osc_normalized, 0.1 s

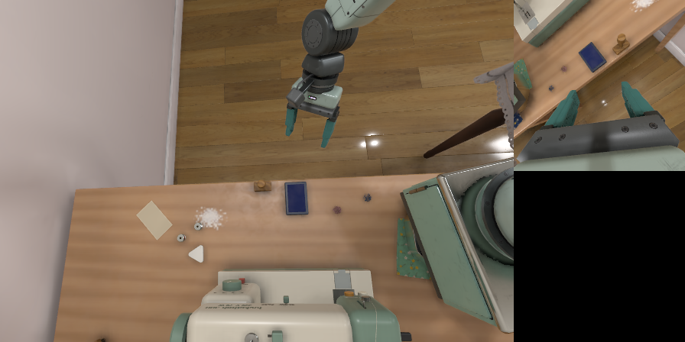R 283 -298 134, 24 49 -84, 79 -60 -12, 78. Camera 386 -92 710, 6 -25 -97, -97 22 -11

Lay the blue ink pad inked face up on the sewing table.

[0.040, 0.077, -0.048, 0.055, -0.051, 0.087, -0.66]
